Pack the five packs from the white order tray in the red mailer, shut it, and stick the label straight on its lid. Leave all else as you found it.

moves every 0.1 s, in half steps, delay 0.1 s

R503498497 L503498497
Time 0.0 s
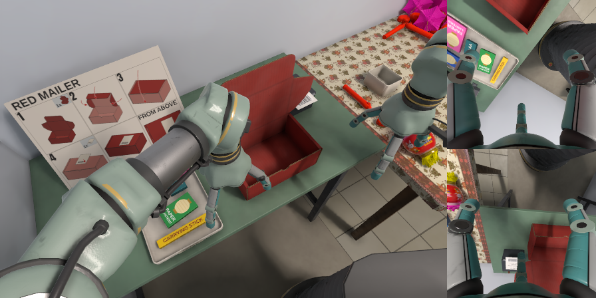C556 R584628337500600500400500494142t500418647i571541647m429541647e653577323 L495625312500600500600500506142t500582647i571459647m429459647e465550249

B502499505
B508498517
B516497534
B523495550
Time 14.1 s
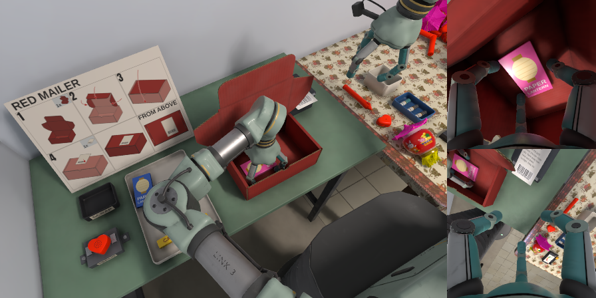C556 R581611384480598506586515550074t500455646i539523646m461523646e660568362 L517670348500600500454500589086t500555647i542474647m458475646e469617297

L497430495t500498500e497464500
L486386489m499500500
L471356479500502500500t500499500
L447348467500508500500
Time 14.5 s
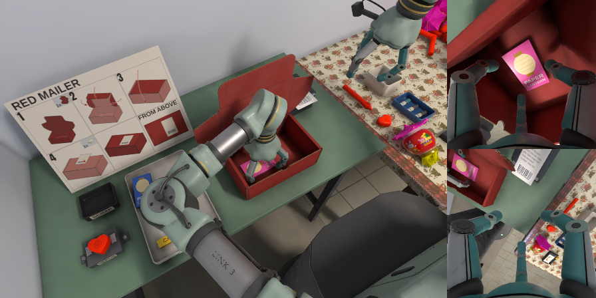C556 R581611384480598506586515550074t500455646i539523646m461523646e660568363 L517664348500600500454499589086t500552647i544474647m456475647e469613297

L423356456500516500500t500496500i497502500m504502500
L395376446500534500500t500499500i499501500m501501500
L373400441498554499500t500495500i494504500m506504500
L356428440498568499500t500497500i497502500m503502500
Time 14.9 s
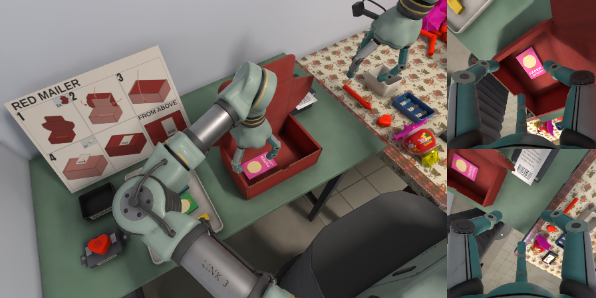C556 R581611384480598506586515550074t500455646i539523646m461523646e660568363 L507640342499600501460499592082t500549647i543475647m458476647e463597289

L343452443498574499500t500496500i496503500m505502500
L337474451500576500500t500499500i500500499m500499500
L331492459500578500500i500499500m499500500
L330510468499578502500i501499500
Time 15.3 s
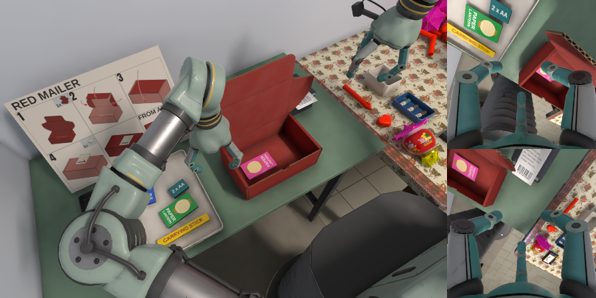C556 R581611384480598506586515550074t500455646i539523646m461523646e660568363 L484631334500600500495500600074t500546647i539478647m461477647e454587271

L330526476499578502500
L335546482500578503500
L342564489502576501500
L364582493502568501500
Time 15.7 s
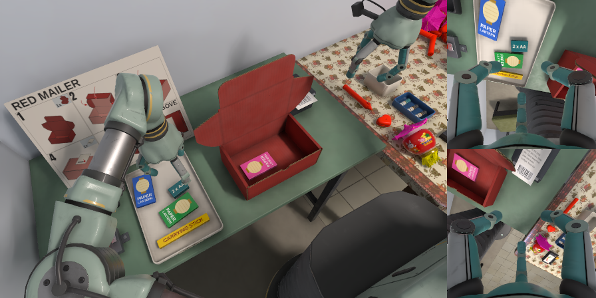C556 R581611384480598506586515550074t500455646i539523646m461523646e660568363 L461633330501600500530500595076t500546647i540477647m460478647e451586260

L389592498500556503500
L423594500500536503500
L450588501500520503500
L473570499
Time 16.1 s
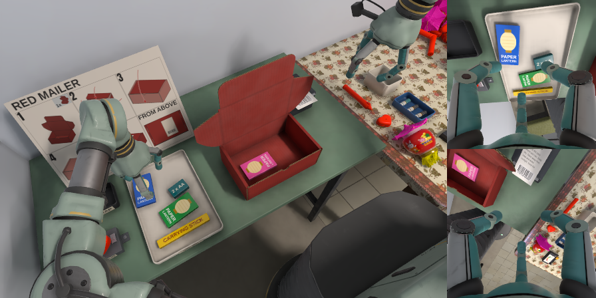C556 R581611384480598506586515550074t500455646i539523646m461523646e660568363 L438647329500600500563500578076t500546647i540477647m460478647e449592259

L488552498
L496530499
hold
L501504498
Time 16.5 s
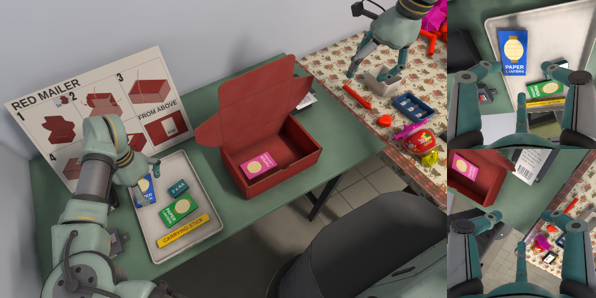C556 R581611384480598506586515550074t500455646i539523646m461523646e660568363 L435657329500600500566500575076t500546647i540477647m460478647e448597260

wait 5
L503496500
hold
L504496501
hold
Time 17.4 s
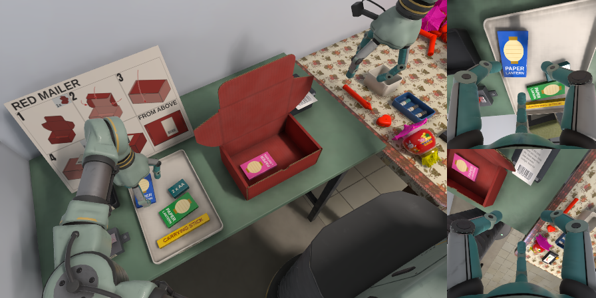C556 R581611384480598506586515550074t500455646i539523646m461523646e660568363 L435658329500600500566500576076t500546647i540477647m460478647e448598260

hold
hold
hold
L505512497498500493500
L507526498498500486500
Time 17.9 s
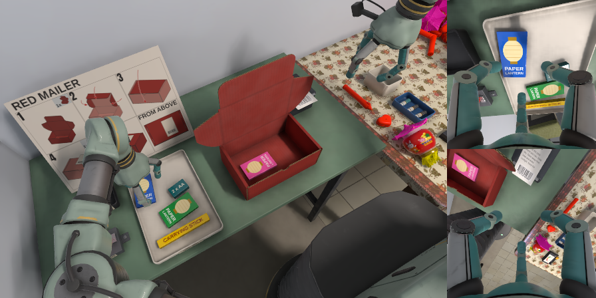C556 R581611384480598506586515550074t500455646i539523646m461523646e660568363 L435658330500600500565500576076t500546647i540477647m460478647e448598260

L508536499496500479500
L508536499496502479500
L506530499497502485500
L504524498
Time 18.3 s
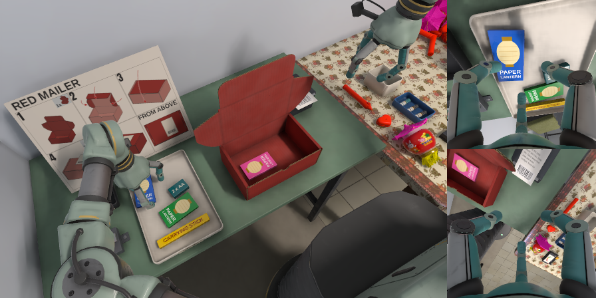C556 R581611384480598506586515550074t500455646i539523646m461523646e660568363 L436664330509600498566495575076t500546647i540477647m460478647e449600262

L506514499
L508506499
L517504504
L526502506
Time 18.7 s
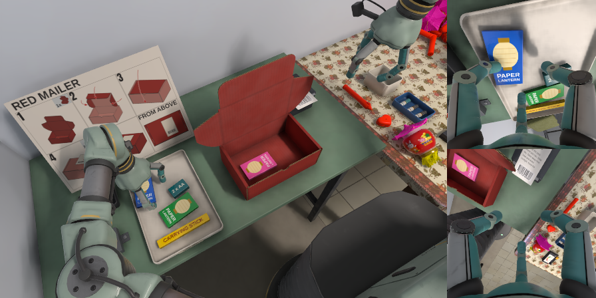C556 R581611384480598506586515550074t500455646i539523646m461523646e660568363 L437666330512599498566494575076t500546647i540476646m460478647e449602263

L537502509
L539502509i499503501
L535502508500500497500
L526500506
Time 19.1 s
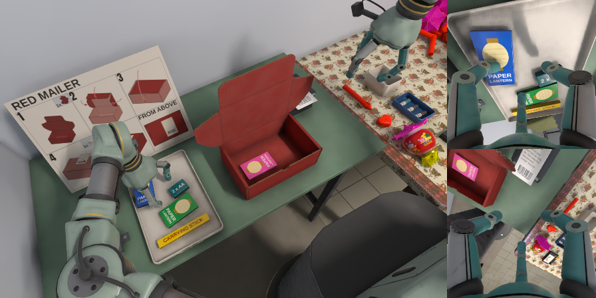C556 R581611384480598506586515550074t500455646i539523646m461523646e660568363 L440666331511599498566494575077t500546647i541475646m460478647e449602263

L516490503i499503501
L508478499498500499500i498504500
L491476495501500506500
L475476490503500513500i499500500e498496493
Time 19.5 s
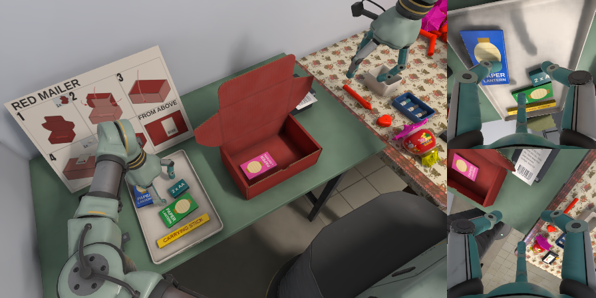C556 R581611384480598506586515550074t500455646i539523646m461523646e660568363 L443665332512599498566494575076t500546647i540478647m460478647e449602264

L461484484503500518500i500499500
L457488483505500519500i501498500
L466492488503500515500
hold
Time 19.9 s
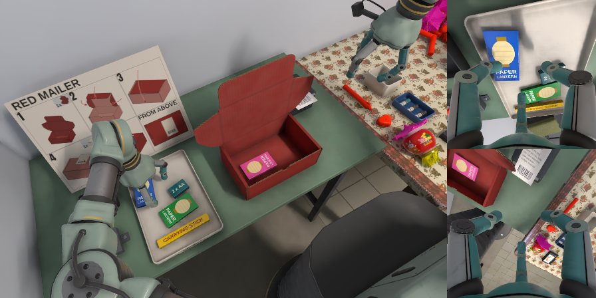C556 R581611384480598506586515550074t500455646i539523646m461523646e660568363 L438662331504600499566498575075t500546647i539478647m460478647e449601261

hold
hold
hold
L503494500500486500500t500504500i503498500m497497500
L503490500500470500500t500513500i511494500m489493500
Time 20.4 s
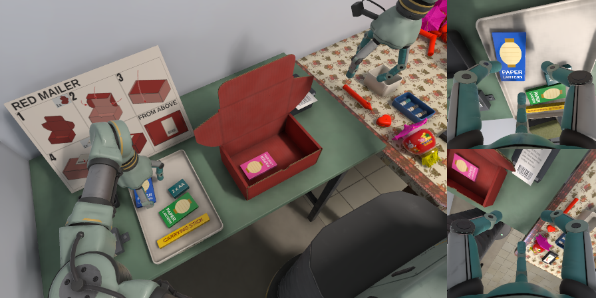C556 R581611384480598506586515550074t500455646i539523646m461523646e660568363 L436662330500600500566500575076t500546647i540477647m460478647e448601260

L503486503500452500500t500520500i517490500m483489500
L503484503502440501500t500519500i516490500m483491500
L503482503502432501500
L505482504500428500500
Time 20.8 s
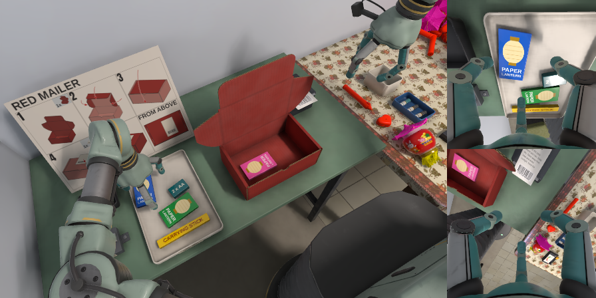C556 R581611384480598506586515550074t500455646i539523646m461523646e660568363 L436661330500600500550500587112t500564647i555468647m445468647e448601260

L503482505500426500500
L505482507500426500500m500499500
L505484509500426500500
L507484511500426500500
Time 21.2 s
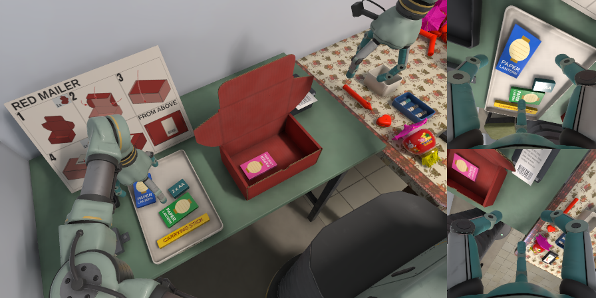C556 R581611384480598506586515550074t500455646i539523646m461523646e660568363 L436658331500600500514500599122t500569647i559465647m440466647e449601261

L507486511500426500500
L506490512500426500500
L506494512500428500500
L507498513500428500500
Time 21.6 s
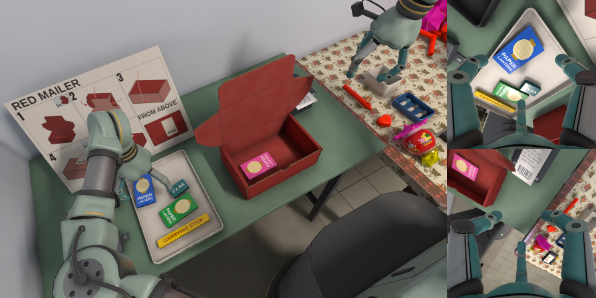C556 R581611384480598506586515550074t500455646i539523646m461523646e660568363 L437657333500600500475500597122t500569647i559465647m441465647e449601263

L506502512500434500500
L505504509502438501500
L504504508502448501500
L505504504500456500500
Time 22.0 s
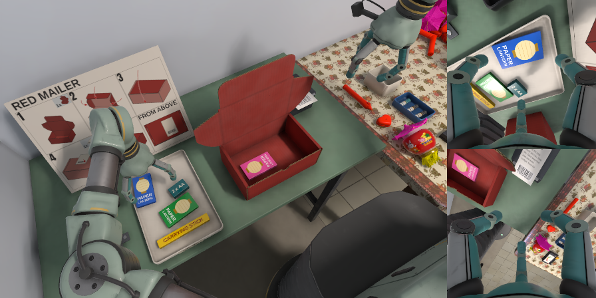C556 R581611384480598506586515550074t500455646i539523646m461523646e660568363 L437657335500600501442500581122t500569647i559465647m441465647e450602265

L503504503500468500500
L503502500499476502500
hold
hold
